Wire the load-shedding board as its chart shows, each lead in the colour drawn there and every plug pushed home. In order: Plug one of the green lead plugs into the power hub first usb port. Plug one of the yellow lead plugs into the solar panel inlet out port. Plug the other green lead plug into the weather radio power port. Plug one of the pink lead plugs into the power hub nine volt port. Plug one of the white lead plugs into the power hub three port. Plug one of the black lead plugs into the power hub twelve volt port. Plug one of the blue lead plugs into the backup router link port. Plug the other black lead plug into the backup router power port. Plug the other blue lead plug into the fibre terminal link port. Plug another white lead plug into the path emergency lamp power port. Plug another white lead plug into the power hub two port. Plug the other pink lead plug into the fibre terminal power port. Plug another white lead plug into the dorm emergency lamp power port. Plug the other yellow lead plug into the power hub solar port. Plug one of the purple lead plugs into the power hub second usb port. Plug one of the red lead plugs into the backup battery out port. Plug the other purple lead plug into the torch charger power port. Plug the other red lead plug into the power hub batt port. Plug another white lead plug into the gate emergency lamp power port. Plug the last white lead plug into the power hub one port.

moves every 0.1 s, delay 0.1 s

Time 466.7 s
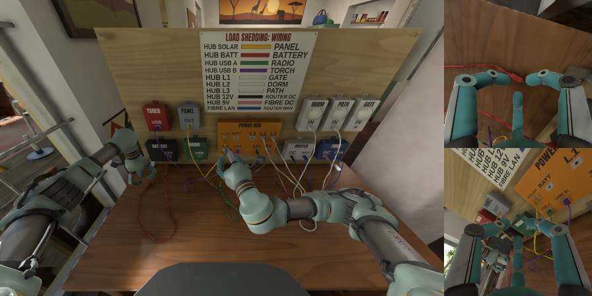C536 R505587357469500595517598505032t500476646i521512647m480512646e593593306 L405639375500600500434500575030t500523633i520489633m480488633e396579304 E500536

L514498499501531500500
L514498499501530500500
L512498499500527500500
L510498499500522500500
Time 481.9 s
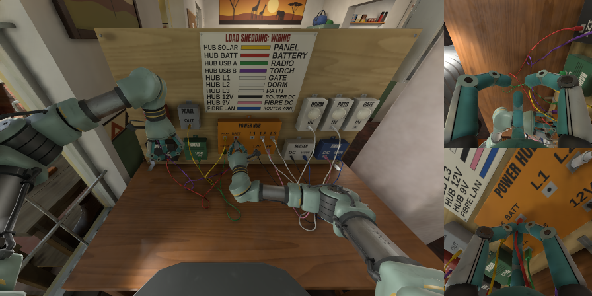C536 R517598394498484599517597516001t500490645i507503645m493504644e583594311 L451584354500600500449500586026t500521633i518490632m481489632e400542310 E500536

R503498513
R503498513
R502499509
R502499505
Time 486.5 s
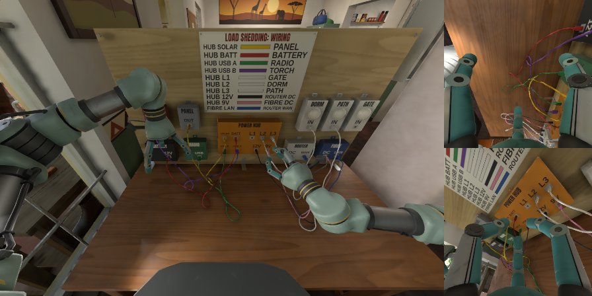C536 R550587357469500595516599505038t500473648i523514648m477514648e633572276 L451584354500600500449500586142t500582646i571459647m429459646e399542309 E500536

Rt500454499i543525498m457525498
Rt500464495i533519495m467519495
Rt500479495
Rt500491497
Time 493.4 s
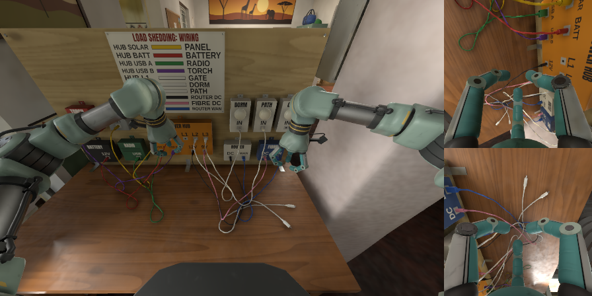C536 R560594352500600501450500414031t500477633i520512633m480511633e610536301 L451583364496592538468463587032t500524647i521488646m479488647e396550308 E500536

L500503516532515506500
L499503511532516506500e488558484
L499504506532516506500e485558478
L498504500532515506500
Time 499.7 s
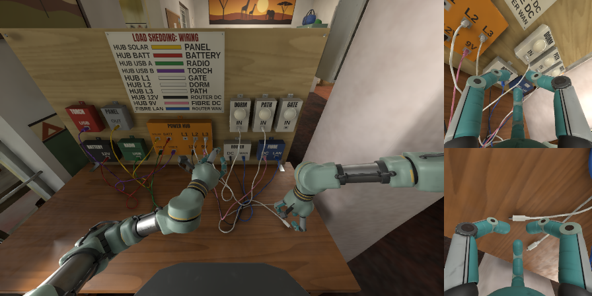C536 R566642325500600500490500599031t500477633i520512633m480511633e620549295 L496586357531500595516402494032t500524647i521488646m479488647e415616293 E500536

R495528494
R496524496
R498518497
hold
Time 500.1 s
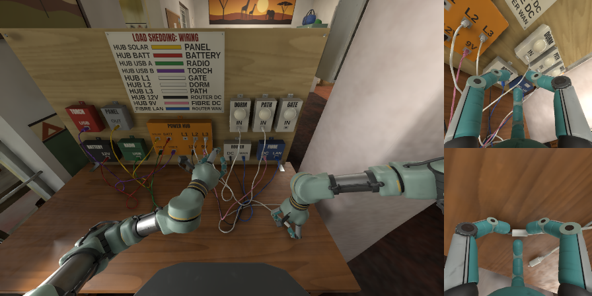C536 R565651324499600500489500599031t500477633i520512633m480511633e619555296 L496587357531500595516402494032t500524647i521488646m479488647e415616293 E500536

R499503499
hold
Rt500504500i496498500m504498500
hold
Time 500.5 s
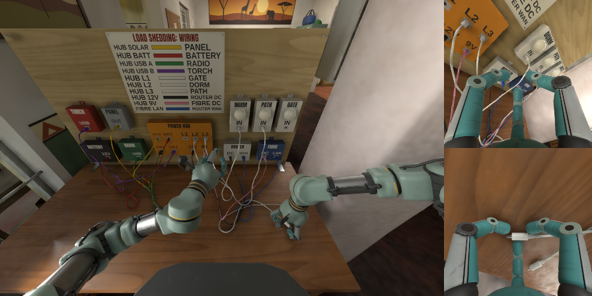C536 R565652324499600501489499599029t500478632i520511632m480511632e619555297 L496586357531500595516402494032t500524647i521488646m479488647e415616293 E500536

Rt500504500i496498500m504498500
R500501498t500503501i496498501m504498501
Rt500503501i496498501m504498501
R500501498t500503501m504498501
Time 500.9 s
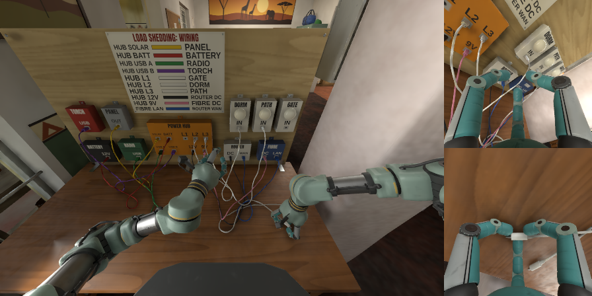C536 R565652324499600501489499599020t500482632i515509632m485509632e619556297 L496587357531500595516402494032t500524647i521488646m479488647e415616293 E500536

Rt500503500m500501500
Rt500500499i498499499m502499499
Rt500502498i495497497m505497497
Rt500504497i492495495m509495495
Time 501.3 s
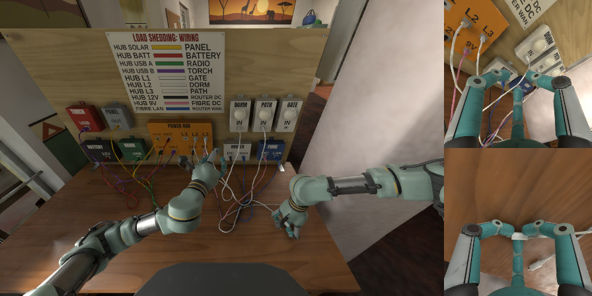C536 R565652324499600501489499599016t500484632i513507632m486508632e619556297 L496587357531500595516402494032t500524647i521488646m479488647e415616293 E500536

Rt500505497i492496495m509495495
Rt500505498m509495495
hold
Ri495500498
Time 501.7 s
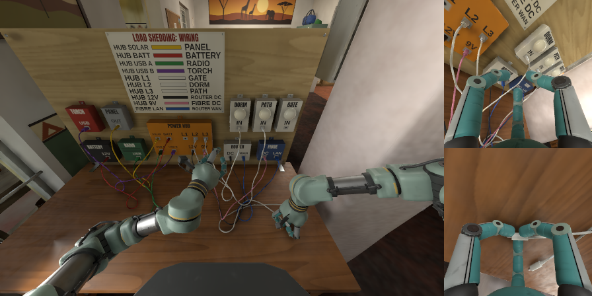C536 R565652324499600501489499599011t500486631i511504630m487508631e619556297 L496586357531500595516402494032t500524647i521488646m479488647e415616293 E500536

Rt500504498
Ri495501498m508494495
hold
R499497498
R499492498
R500484499500496500500
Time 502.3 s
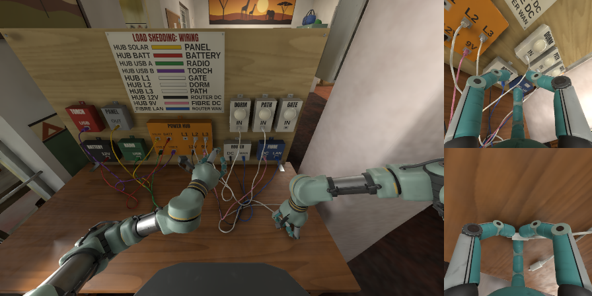C536 R565652324499600501489499599012t500486631i510505630m487508632e619555297 L496587357531500595516402494032t500524647i521488646m479488647e415616293 E500536

R500475499500491499500m508492494
R499466499500483499500
R499457499500475499500i494501498
R498452500500469500500
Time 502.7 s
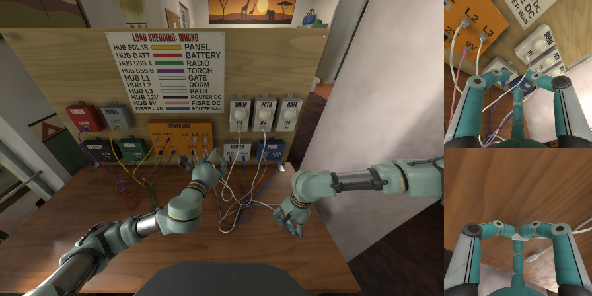C536 R565643324500600501476499597011t500486631i510505630m486507632e620549295 L496586357531500595516402494032t500524647i521488646m479488647e415616293 E500536

R497450502500465499500t500502499i498503501m506494496
R494452505500464499500t500503498i497502499m507494495
R491456509500464499500i496502499m509493494
R487461514500464499500t500504497i495501497m510493493
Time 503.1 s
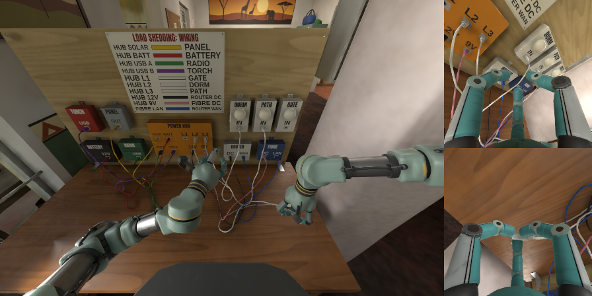C536 R564627325500600501440499580012t500486631i510506631m486507632e621540293 L496586357531500595516402494032t500524647i521488646m479488647e415616293 E500536

R483466518500463499500
R480470522500463499500t500503498i497501499m509493494
R478473525500463499500t500502499i499502500m507495495
R476476527500464499500 L504498496
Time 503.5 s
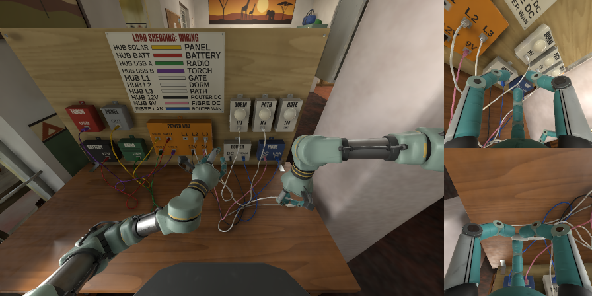C536 R560617331501600501414500551012t500486631i510506631m486507632e617537296 L496587357531500595516402494032t500524647i521488646m479488647e415616293 E500536

R475477527500464499500m508494494 L512497492500501500500
R475477527500463499500 L523496485500503500500
R476477527500463499500 L534495479500505500500
R476477528500463500500 L543495474500506500500
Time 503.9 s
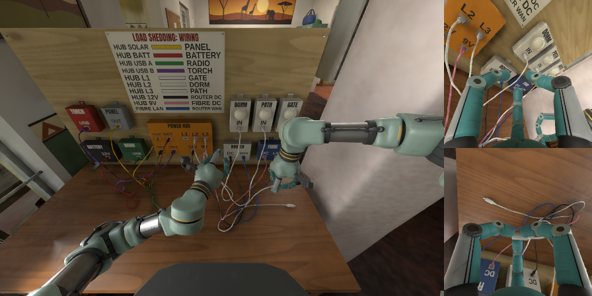C536 R551608341501600501400501505012t500486631i510506632m486507632e607535304 L501586354533500594516402494032t500524647i521488646m479488647e421618294 E500536

R476477528501464500500t500503498i497501499m509493493 L550495471500507500500
R477478527501465500500t500504498i496500498m510492492 L551499472500506500500
R478479525501467500500i495500498 L547506477500505500500
R481482521500471499500 L538513485
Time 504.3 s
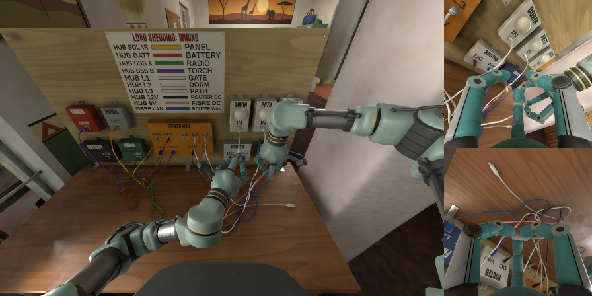C536 R544602350501600502405501468012t500486631i510506631m486507632e600535308 L516585346539500592516401493032t500524647i521488646m479488647e433621294 E500536

R484485516500477499500 L527517492500502500500
R489490510501485500500t500503498i498502499m508494494 L517514497
R493494505501492500500t500502499i499502500m507495495
hold
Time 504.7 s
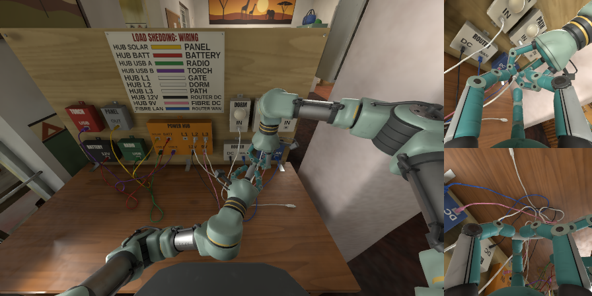C536 R538597357501600502419502441012t500486631i510506631m486506632e593535312 L527590342542500591516402493032t500524647i521488646m479488647e441624293 E500536

Rm508494494
L499499499
hold
L499500500501501500500t500496500i497501500m504502500
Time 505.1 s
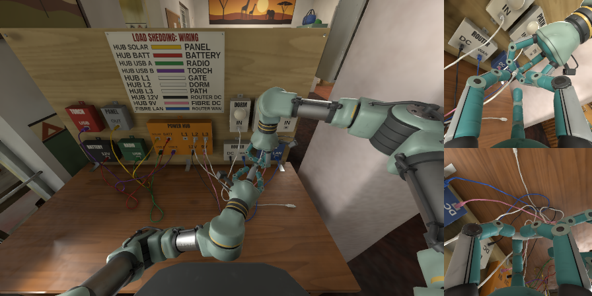C536 R537596357501600502421502439012t500486631i511506632m486507632e592535312 L528591342542500591516402493032t500524647i521488646m479488647e441624293 E500536

L501504505503504498500t500495500i496502500m504503500
L504509510506507497500t500495500m504503500
L506512515507510496500t500496500i496502500m504502500
R499498499 L507512517507510496500t500498499i498501499m503501499
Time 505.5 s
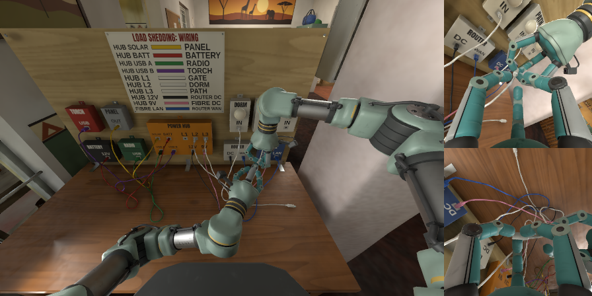C536 R537596357501600502421502439012t500486631i511506632m486507632e592535312 L529594345548494588512402487022t500518647i517490646m483491647e436622294 E500536

L508507517505508497500t500493497i492505496m509505496
L507503515t500498499i498501499m503502499
L506499509t500494498i492505497m508505496
Lt500490496i488507494m512507493
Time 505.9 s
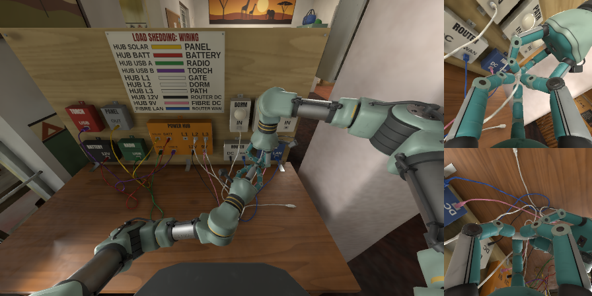C536 R538596357501600502421502439012t500486631i511506632m486507632e592535312 L532596350553489584509402482012t500514645i513493644m489493645e433619296 E500536

Lt500502501i502499501m499499501
Lt500506503i504498504m493496504
Lt500501501i500500501m500500501
Lt500491496i490506494m510506494
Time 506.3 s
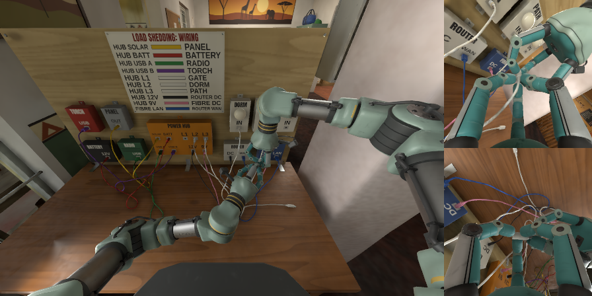C536 R537596357501600502421502439012t500485631i511506632m486507632e592535312 L532596351554489584509402482011t500515646i512493645m489493645e433618297 E500536

Lt500485492i483510488m518511488
Lt500503501i504498502m496498502
Lt500498499i497501499m502502499
Lt500492497i490505495m509506495
Lt500488494i485508491m515509491
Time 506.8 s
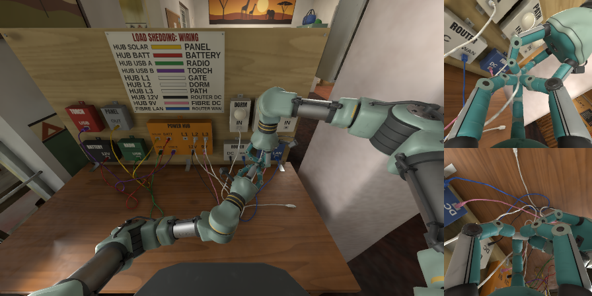C536 R538596357501600502421502439012t500485631i511506632m487506632e592535312 L532596351554489584509402482001t500510644i507496643m493496644e433618297 E500536

Lm514508491
L500498501t500489494i486508491
L502498503
L502498503
hold
Rt500504498i496501498m509495493
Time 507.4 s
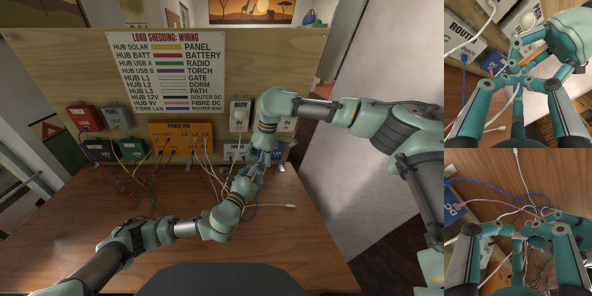C536 R538596358501600503420502439013t500484632i511506632m486505632e592535312 L533596352554489584509402482001t500510644i507496643m493496644e433618298 E500536

Rt500505497i495500497m510494492
hold
hold
Rt500503499i498500499m506497497
Rt500500501i500500501m501500500
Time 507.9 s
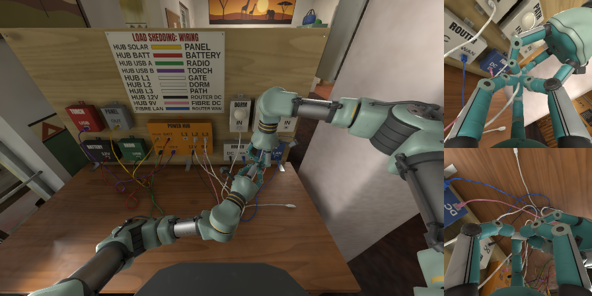C536 R538596358501600503420502439013t500484632i510506632m486505631e592535312 L533596352554489584509402482001t500510644i507496643m493496644e433618298 E500536

Rt500498500i502501500m499501500
Rt500497500i503502500m498501500
Rt500497499i504503500m497502499
Rt500497499
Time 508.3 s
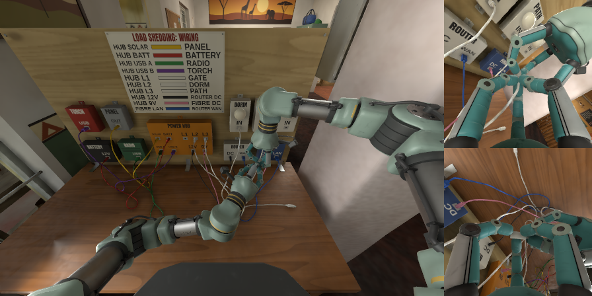C536 R538596357501600502420502439018t500481633i512507632m484506632e592535312 L533596352554489584509402482001t500510644i507496643m493496644e434618298 E500536

Rm498502499
Rt500499500i503502500m499502500
Ri503502500m499502501
Rt500500501m500502501
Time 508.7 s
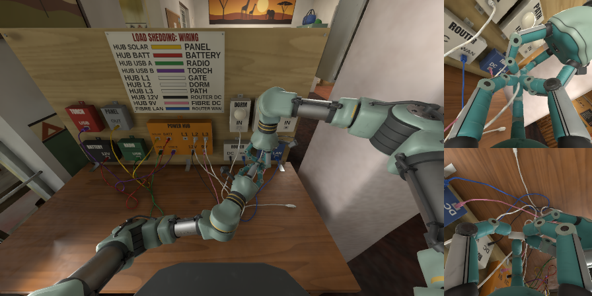C536 R537596357501600502421502439024t500479632i516510632m482508631e592535312 L533596352554489584509402482001t500510644i507496643m493496644e434618298 E500536

hold
hold
R504494503i501500500
R507487506
R510474507
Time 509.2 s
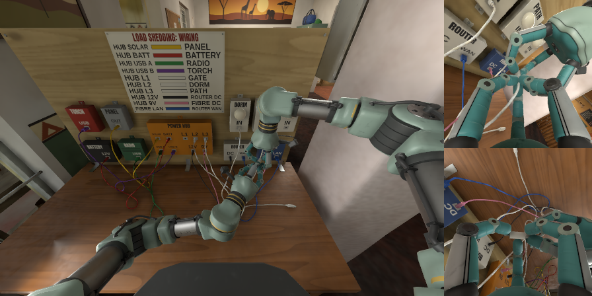C536 R538595358501600502421502439026t500479633i518510632m482510632e592535312 L533596352554489584509402482001t500510644i507496643m493496644e434618298 E500536

R508463506500499500500m500501501
R499451505500494500500
R487444505499489500500
R475441505499484500500
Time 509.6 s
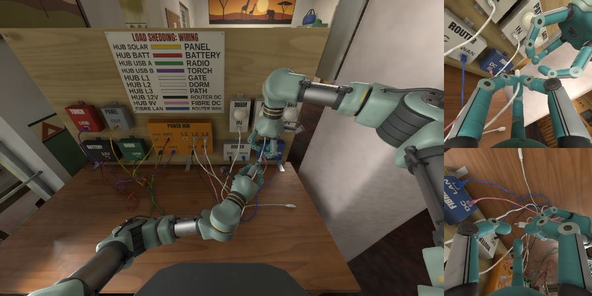C536 R539580361500600502424501435026t500479633i518510632m482511633e589527311 L533596352554489584509402482001t500510644i507496643m493496644e433618298 E500536

R468442506499481500500
R465446506499480500500
R467452505499481500500
R474461503499484500500
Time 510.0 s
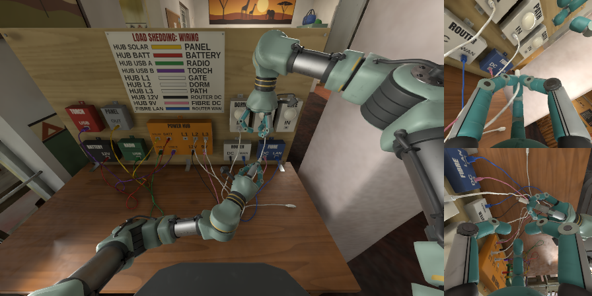C536 R529562363500600500441500420026t500479633i518510632m482511633e575518312 L533596352554489584509402482001t500510644i507496643m493496644e434618298 E500536

R481471502499488500500
R489482501500493500500
hold
hold
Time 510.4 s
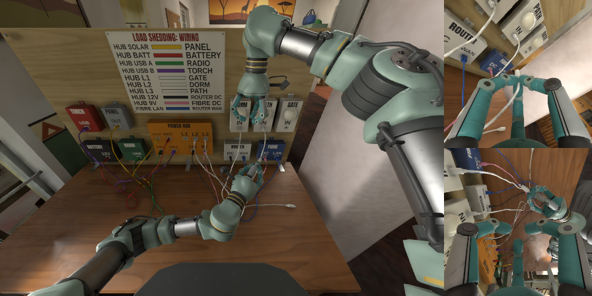C536 R524555364500600500450499414026t500479633i518510632m482511633e568515312 L533596352554489584509402482001t500510644i507496643m493496644e434618298 E500536

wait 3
R500499498
R500499497
hold
R500499498
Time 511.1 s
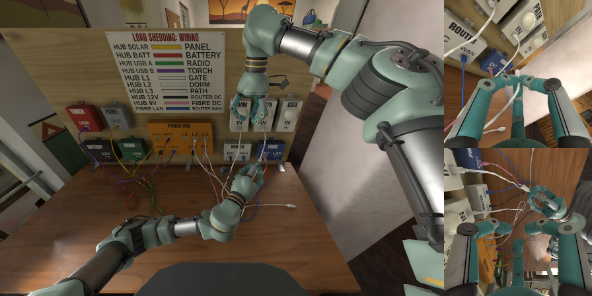C536 R524554364500600500450500414026t500479633i518510632m482511633e568515312 L533596352554489584509402482001t500510644i507496643m493496644e434618298 E500536

hold
hold
B500496500
B500486500
B500472501
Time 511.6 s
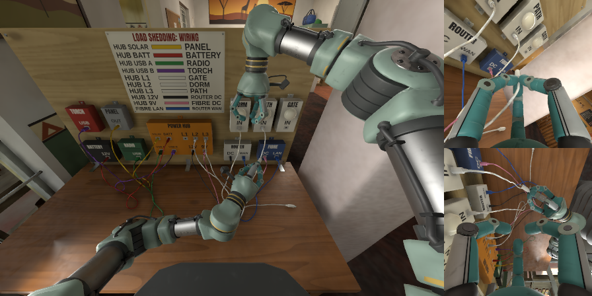C536 R524554364500600500450500414026t500479633i518510632m482511633e568515312 L533596352554489584509402482001t500510644i507496643m493496644e434618298 E500536

B501459501
B501450501
B501445501
B501446501
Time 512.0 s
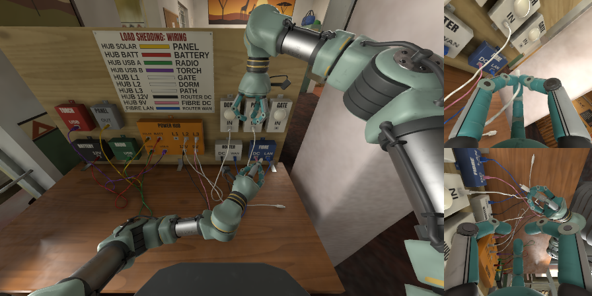C536 R525554364500600500450500414026t500479633i518510632m482511633e570515312 L535595352554489584509402482001t500510644i507496643m493496644e436618298 E500536

B501452501
B500462500
B500475500
B500489500
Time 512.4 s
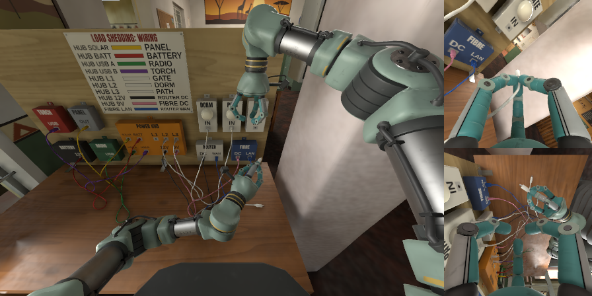C536 R523555364499600500450499414026t500479633i518510632m482511633e565515312 L532596352554490584509402482001t500510644i507496643m493496644e431618297 E500536

hold
hold
hold
hold
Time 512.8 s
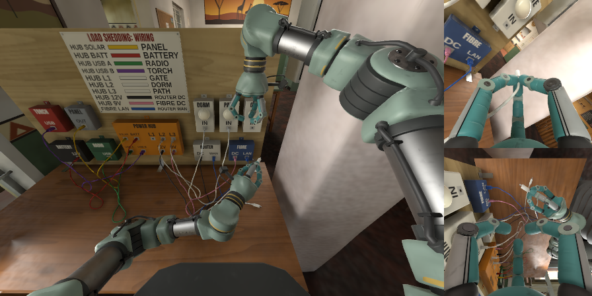C536 R523554364500600500450500414026t500479633i518510632m482511633e568515312 L533596352553489584508402482001t500510644i507496643m493496644e434618298 E500536

hold
hold
hold
hold
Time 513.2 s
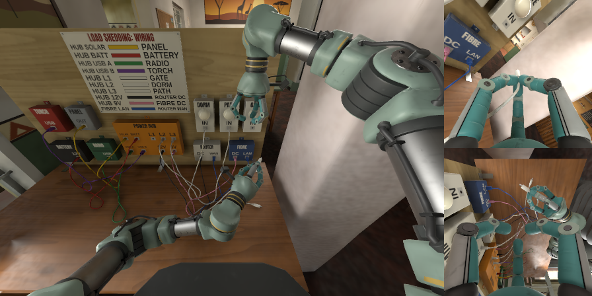C536 R524555364499600500450500414026t500479633i518510632m482511633e567515312 L533596352554489584509402482001t500510644i507496643m493496644e433618298 E500536

L500494507500495500500
L502489516499489500500
L505482529498481500500
L507478538498475501500
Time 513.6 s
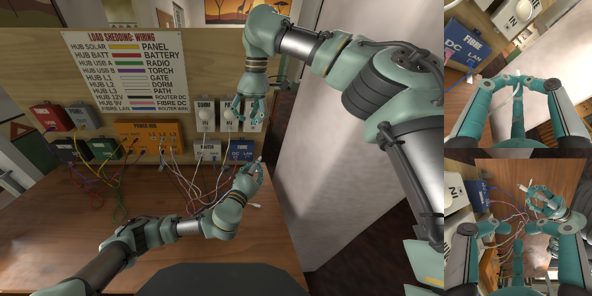C536 R524554364500600500450500414026t500479633i518510632m482511633e568515312 L534594356547490588510402483001t500510644i507496643m493496644e441618298 E500536

L508475544497472501500
L507475547497471501500
L506478546497475501500
L504483543498481501500
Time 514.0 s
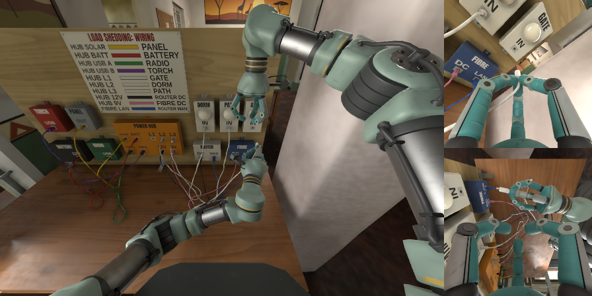C536 R524555364500600500450500414026t500479633i518510632m482511633e567515312 L535586372517493598515402490001t500510644i507496643m493496644e463614300 E500536

L501489535499488500500
L499494528
L498497516
L499498507
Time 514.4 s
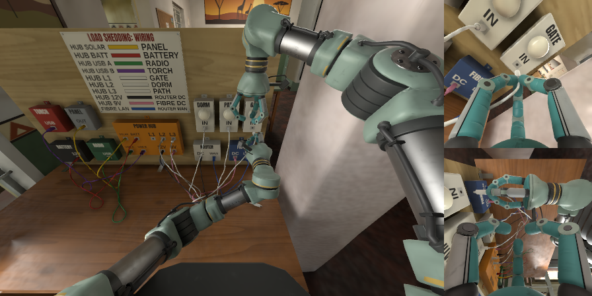C536 R524555364500600500450500414026t500479633i518510632m482511633e567515312 L535583383504494600517402494001t500510644i507496643m493496644e470609302 E500536

hold
hold
L499498499
hold
L499498502501500500500
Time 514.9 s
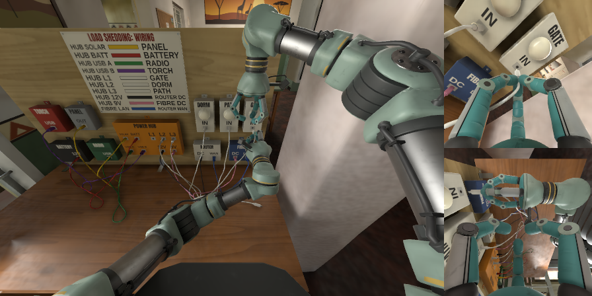C536 R524554364500600500450500414026t500479633i518510632m482511633e567514312 L536583385504494600517402494001t500510644i507496643m493496644e471607303 E500536

L500498507502500500500
L500498511
L500498511
L500498509501500500500
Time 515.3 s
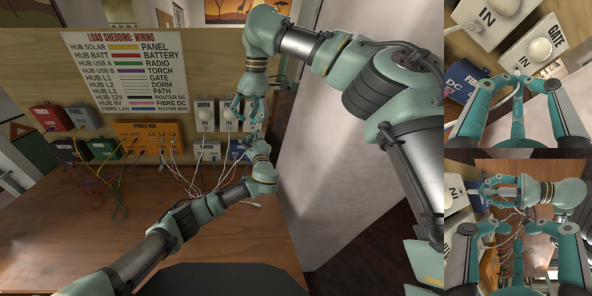C536 R524555364500600500450500414026t500479633i518510632m482511633e567515312 L536583388503493600517402492001t500510644i507496643m493496644e471606304 E500536

L500498507
L499498505
hold
hold
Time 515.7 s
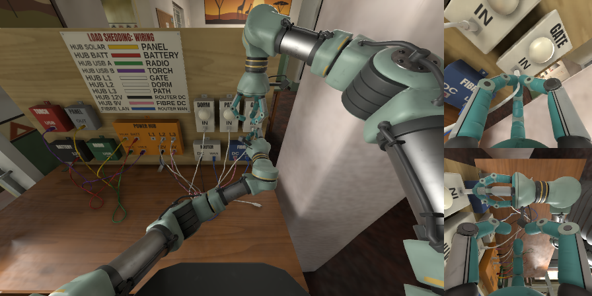C536 R524554364500600500450500414026t500479633i518510632m482511633e567515312 L536583391504492600517402491001t500510644i507496643m493496644e471604305 E500536

L498499501
hold
hold
L498499503
L497499506
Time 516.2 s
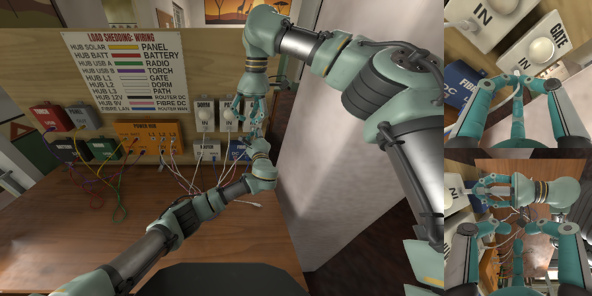C536 R524555364500600500450500414026t500479633i518510632m482511633e567515312 L536583391504492600517402491001t500510644i507496643m493496644e471604305 E500536

L497499509
L497499511t500489494m514508491
L497500512
L497500513
